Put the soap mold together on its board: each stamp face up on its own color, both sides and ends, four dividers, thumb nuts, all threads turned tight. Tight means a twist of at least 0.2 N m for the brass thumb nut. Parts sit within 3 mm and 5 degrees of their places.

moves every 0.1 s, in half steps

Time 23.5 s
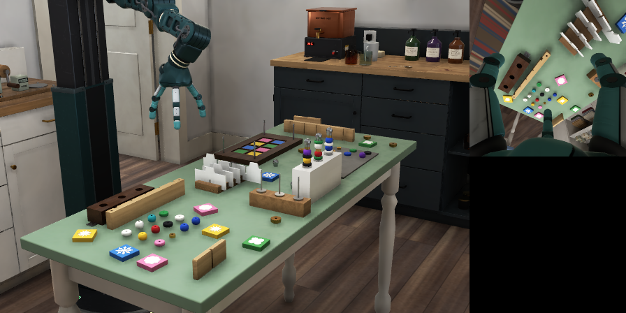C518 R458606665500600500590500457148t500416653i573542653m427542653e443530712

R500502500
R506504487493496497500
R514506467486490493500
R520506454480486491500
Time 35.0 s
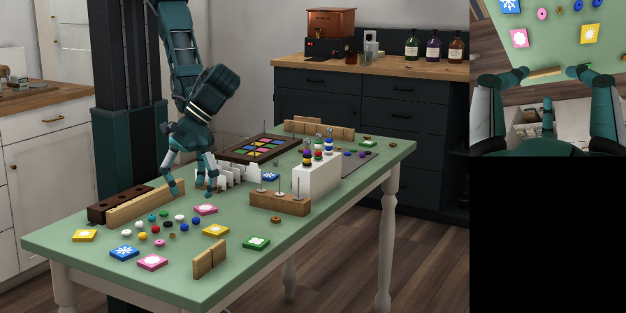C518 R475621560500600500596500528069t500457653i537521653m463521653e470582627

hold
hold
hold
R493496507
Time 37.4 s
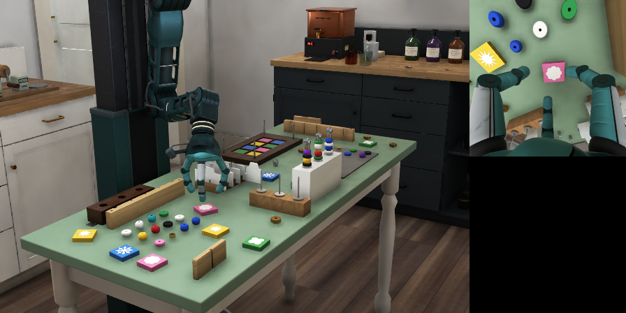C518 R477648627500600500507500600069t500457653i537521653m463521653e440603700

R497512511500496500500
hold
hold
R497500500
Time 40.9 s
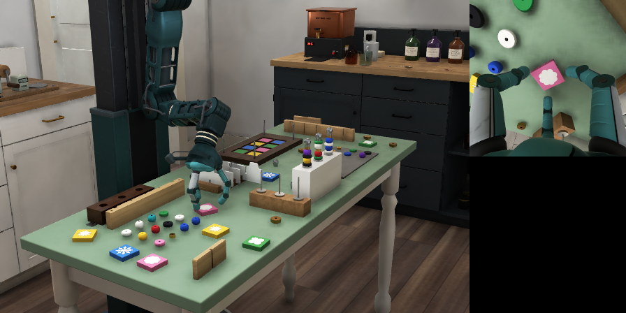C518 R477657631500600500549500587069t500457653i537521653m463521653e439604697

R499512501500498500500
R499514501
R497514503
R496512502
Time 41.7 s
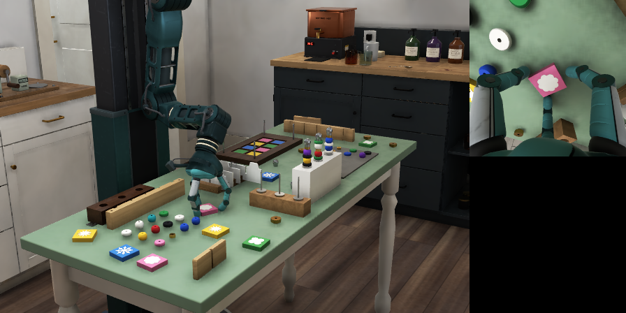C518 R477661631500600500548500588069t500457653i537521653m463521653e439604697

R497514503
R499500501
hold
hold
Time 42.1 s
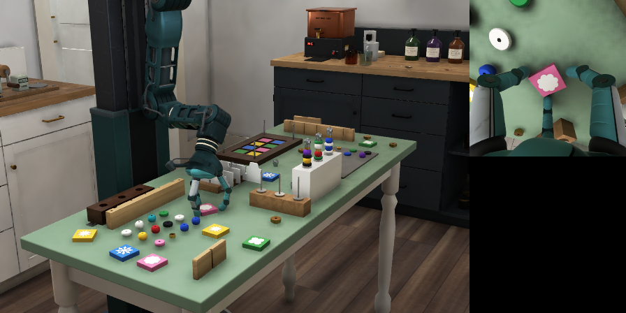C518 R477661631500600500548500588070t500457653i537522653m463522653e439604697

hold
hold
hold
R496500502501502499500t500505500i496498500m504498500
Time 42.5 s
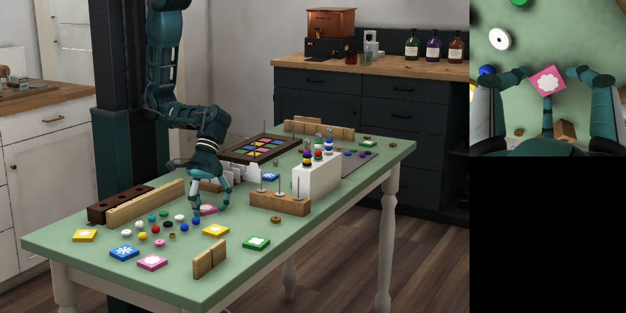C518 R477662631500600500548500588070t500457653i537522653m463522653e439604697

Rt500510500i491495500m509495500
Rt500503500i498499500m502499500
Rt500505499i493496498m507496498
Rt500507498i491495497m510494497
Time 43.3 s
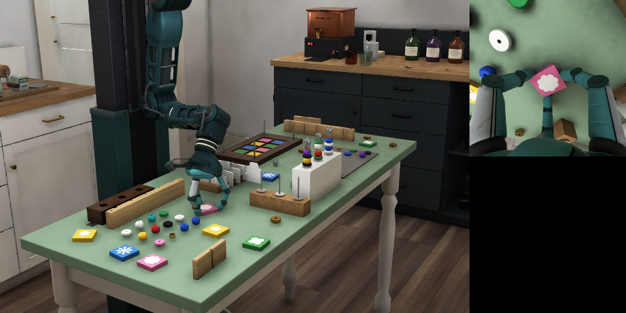C518 R477661631501600500549499587053t500464652i528516651m469518652e439604697

R499484501m511493497
R504470501500498500500
R523454502500488500500
R543438505501478501500
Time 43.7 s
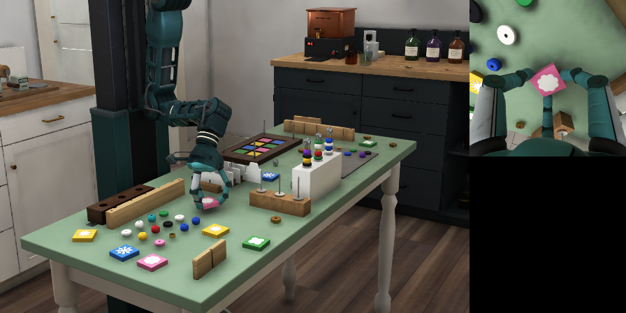C518 R478657631500600500548499588053t500464652i528516651m469518652e439604696

R565426510501470501500
R580418515501464501500
R588414526501460501500
R591418534501458501500
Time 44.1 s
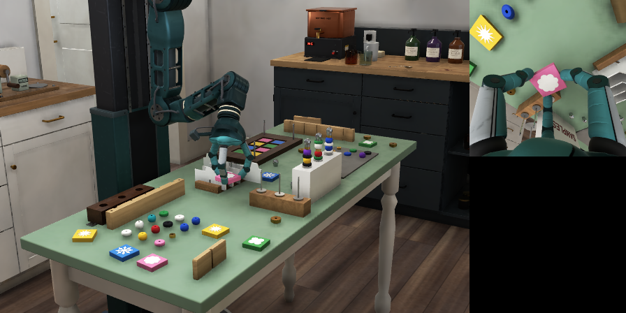C518 R496637634499600501521500598053t500464652i528516651m469518652e447606686

R597428543500456500500m511492497
R602438550497454497500i493495498m511492497
R605442555494452494500i493495498m511492497
R602444558491454492500i493495498m511492497
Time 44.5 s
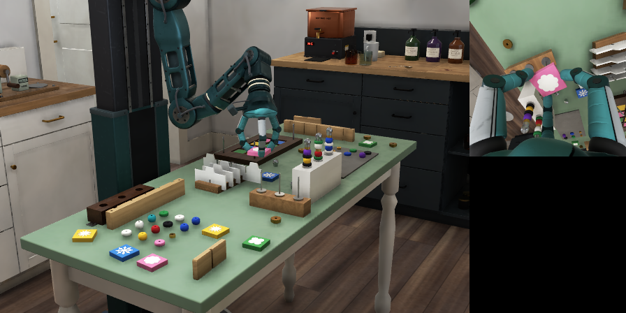C518 R518622644500600498487502599053t500464653i528516651m469518652e463605679

R598446565491454492500i493495498m510492497
R588452576494456492500i493495498m510492497
R568482594500460497500i493495498m510492497
R545516609504464504500i493495498m510492497
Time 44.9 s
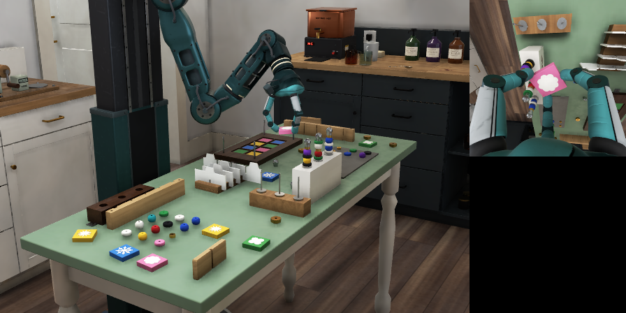C518 R536613658506600493459508591053t500464653i528516651m469518652e476602683

R523540618506468511500m510492496
R509552621507472515500i493495497m510491496
R505554620507470513500i493495497m510491496
R506552622504466507500i493495498m510491497
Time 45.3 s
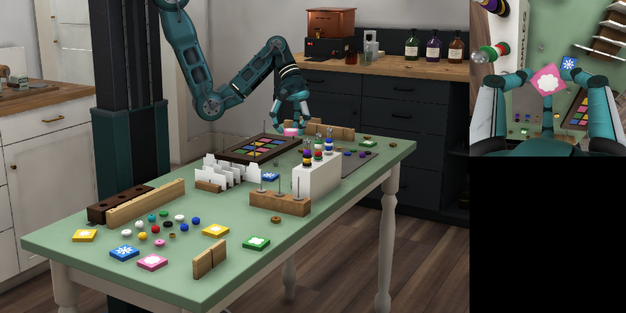C518 R541621683497600498438500578053t500464653i528516651m469518652e477602689

R503552624502466504500i493495498m510491497
R500550624500464503500i493495498m510491497
R493548623501464501500i493495498m510491497
R485548623501464501500i493495498m510491497
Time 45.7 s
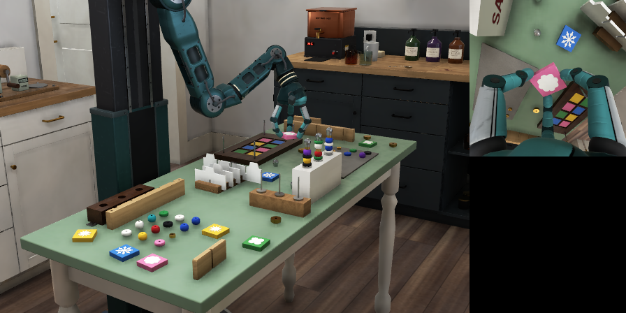C518 R542632710494600496419498558053t500464653i528516651m469518652e476601697

R476546624501466501500i493495498m510491497
R468546621503466500500i493495498m510491497
R458546617503466500500i493495498m510491497
R452544612501468501500t500510497i493495498m510491497
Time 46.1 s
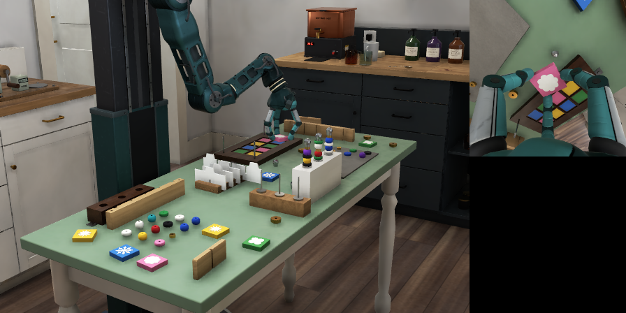C518 R537641737495600495406497535053t500464653i528516652m469518652e474600705

R452540600500472500500i493495497m510491496
R453536585500474500500i493495497m510490496
R459532566501480501500i494495497m510490496
R466528548501486501500i494495498m509490497
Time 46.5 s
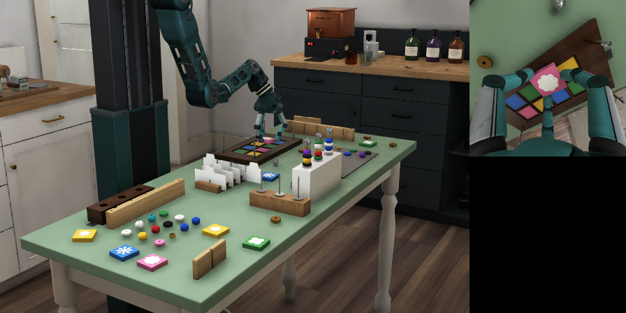C518 R526649759496600493401497513053t500464652i528516651m469518652e472598712

R478524529501490501500t500509497i494495498m509490497
R488520516i494495498m509490497
R494512506i494495498m509490496
Rt500510497i494495498m509490496
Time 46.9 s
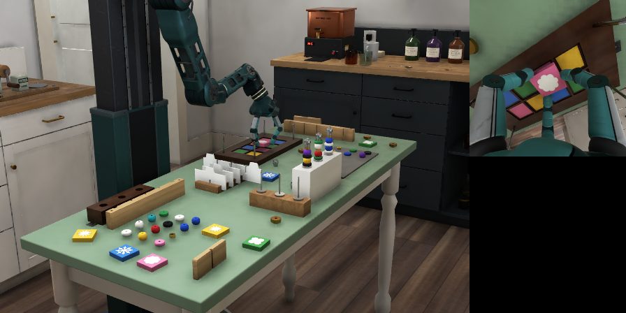C518 R523653763495600493400496508053t500464652i528516651m469518652e471598714

Ri494495498m509490496
Ri494495498m509490497
Rt500509498i494495498m509490497
Ri494495498m509490497
R499504501t500510497i494495498m509490497
Ri494495498m509490497
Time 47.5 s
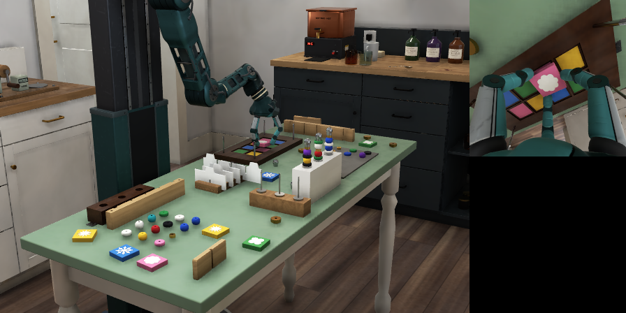C518 R523653763495600493400496508053t500464652i528516651m469518652e471598714

Ri494495498m509490497
Ri494495498m509490497
Rt500509498i494495498m509490497
Ri494495498m509490497
Ri495495498m509490496
Rt500510497i495495498m509490497
Ri495495498m509490497
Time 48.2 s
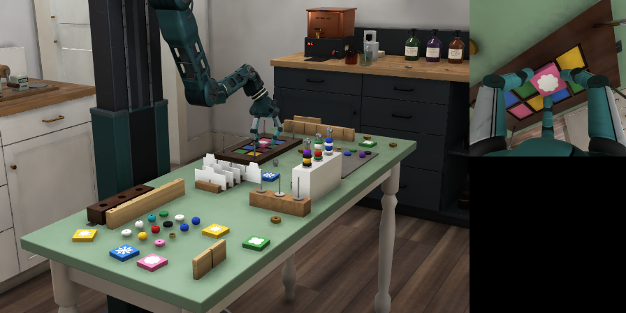C518 R523653763495600493400496508053t500464652i528516651m469518652e471598714

Ri495495498m509490497
Ri495495498m509489496
Ri495495499m509489497
Rt500509498i495495499m509489497
R500506503i495495499m509489497
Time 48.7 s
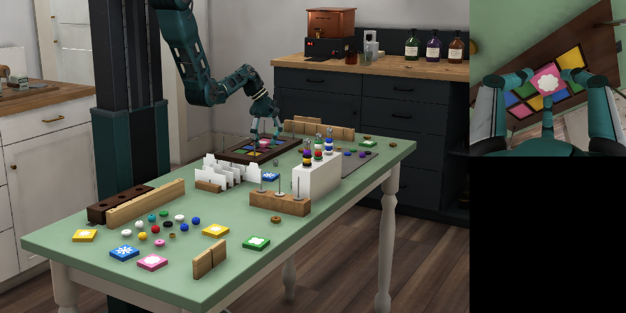C518 R523654763495600493400496508053t500464652i528516652m469518652e471598714

R499514504i495495498m509489497
R497516503t500510497i495495498m509489497
R499516501i495495498m509489497
R499514501i495495498m509489497
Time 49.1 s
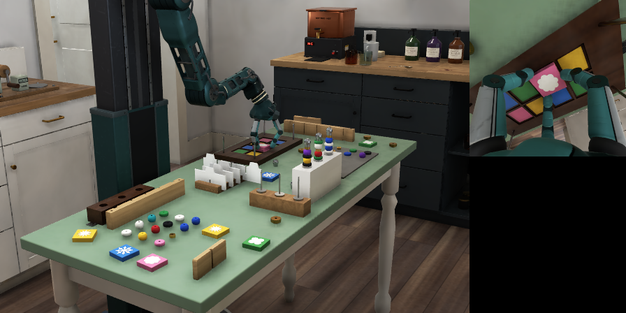C518 R523656763495600493400496508053t500464652i528516652m469518652e471598714

R499510501i495495498m509489497
Rt500509498i495495498m509489497
Ri495495498m509489497
Ri495495498m509489497
Ri495495498m509489497
Ri495495498m509489497
Ri495495498m509489497
Ri495495498m509489497
Ri495494498m509489497
Ri495494498m509490497
R499502501500500500500i495494498m509490497
Ri495494498m509490497
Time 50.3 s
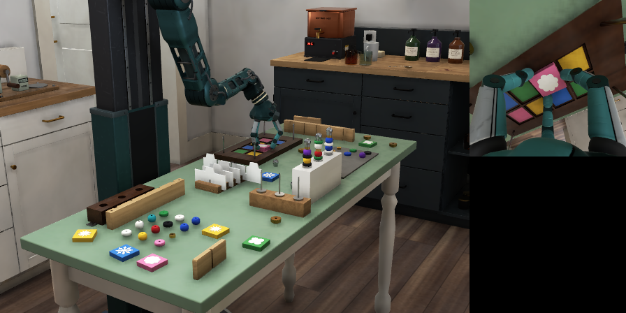C518 R523657763495600494400496508053t500464652i528516652m469518652e471598714

Rt500510497i495494498m509489497
Ri495494498m509490497
Rt500506499i497497499m505494499
R499504501t500501500i499499500m501499500
R497506500499500501500t500499500i501500500m499500500
Rt500498500i501501500m499501500
Rt500498500i502501500m498501500
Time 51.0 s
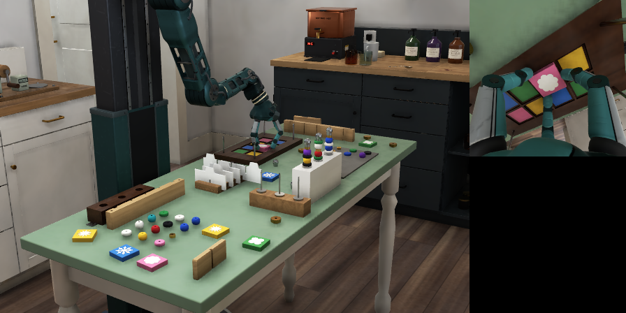C518 R523657763495600494400496508055t500463653i529517652m468519653e471598714

Rt500497500i502501500m498501500
Rt500497500i502501500m497502500
Rt500497500
Rt500497500
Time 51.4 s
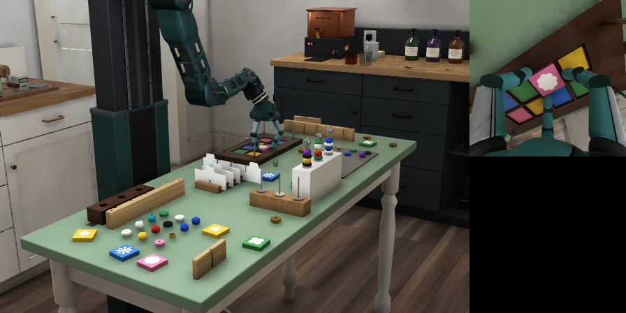C518 R523657763495600494400496508060t500461652i531518652m465520652e471598714

Rm499500500
Rt500496501m501500500
R499504501
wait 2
R499504501501500499500
R499500501508500494500
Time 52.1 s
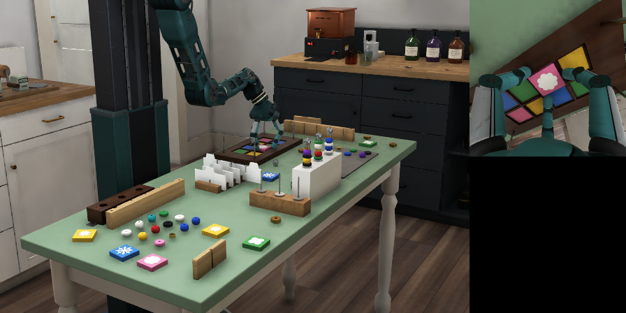C518 R523657763496600495400497508062t500459653i531518652m465520652e471598714

R499496499511498491500
R499494499512498490500t500501500i502501500
R499494501515500490500t500502500i503502500
R500496506514500491500
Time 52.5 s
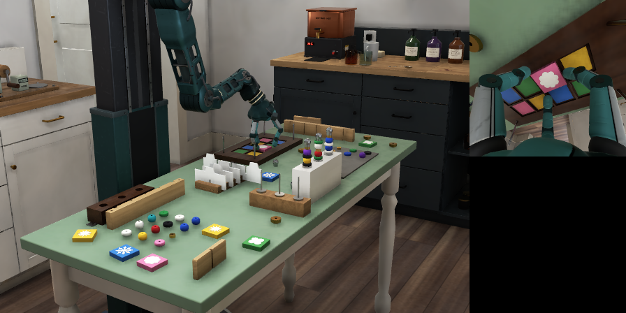C518 R523655763504600506400503508063t500459653i533519652m465520652e467601708

R502498507510500493500
R503500508506500494500
R502502507503500497500
R500502506
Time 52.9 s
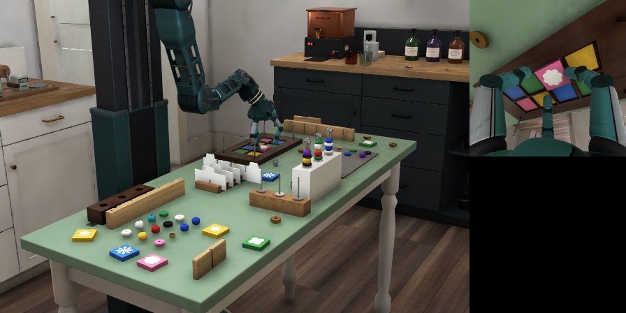C518 R524655764507599509400506508064t500459653i534520652m465520652e466602706

hold
R496498499497500503500
R494492494493500504500
R496486496489500506500
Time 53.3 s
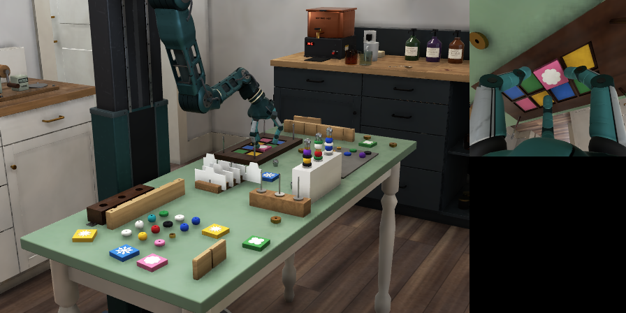C518 R524653764505600506400504507064t500459653i534520652m465520652e466601707

R494484497490500507500
hold
hold
R499502501
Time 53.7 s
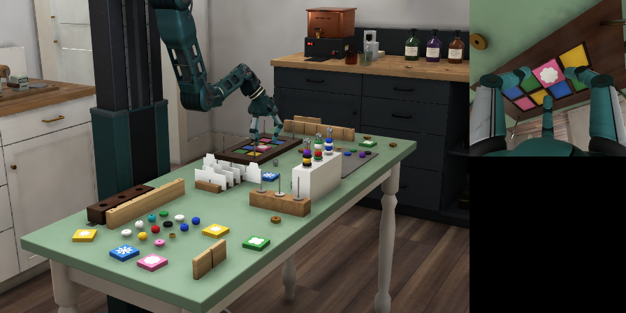C518 R523651763502600503400502507064t500459653i534520652m465520652e468600708

hold
hold
R510492493499504499500t500499499i502501500m499501500
R522480482499508499500t500498499i503502500m497501500
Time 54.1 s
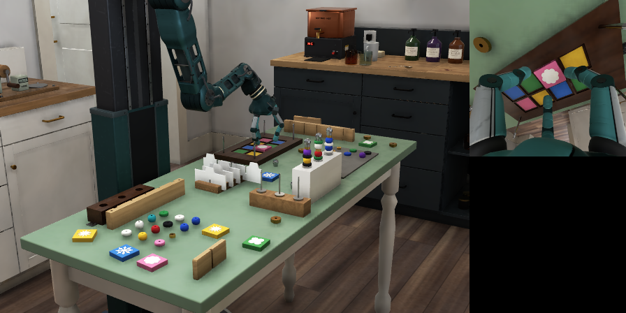C518 R525650762503600503400502509065t500459652i535520652m465520652e468600708

R542470468500516500500t500498500
R560464452500524500500
R575456430499530501500
R581450414499534501500
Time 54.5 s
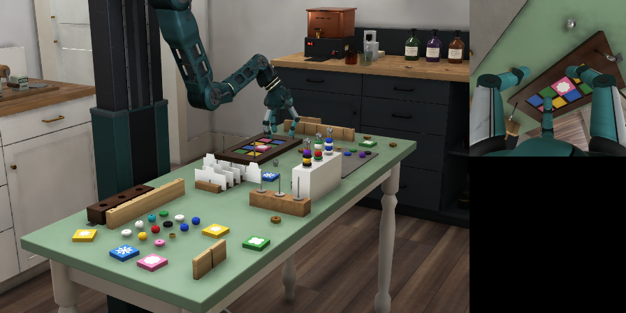C518 R537642752502600502403502525069t500457653i537521652m463521652e474599708

R582446404500536500500
R578444398499538499500
R568444391497538500500
R561444387497538500500
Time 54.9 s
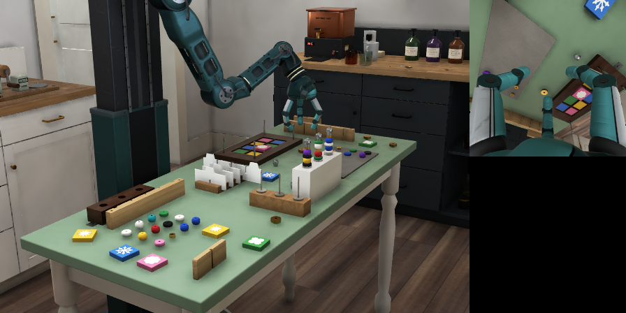C518 R556628726502600502416501554069t500457653i537521652m463521652e484597704

R555444384497536500500
R548446380497536500500
R539446377499536499500
R532448373499538499500
